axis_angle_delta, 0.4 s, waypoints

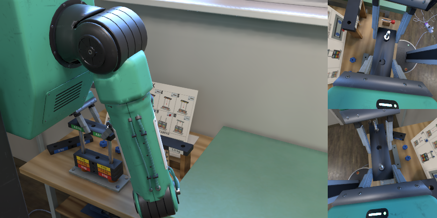R 396 40 237, 1 65 -76, 100 -1 0, 56. L 398 119 239, -2 -48 -88, -100 2 1, 56. Base. Camera -443 -647 920, 77 42 -48, 48 -88 -1

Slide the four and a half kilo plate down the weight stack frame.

right position: -0.1 0.0 0.0; rotation: -0.32 -0.88 0.34 0.5; gripper: 4.6
left position: 0.0 0.1 -0.3; rotation: -0.22 0.80 0.55 1.0; gripper: 7.4
base: 0.0 0.0 0.0
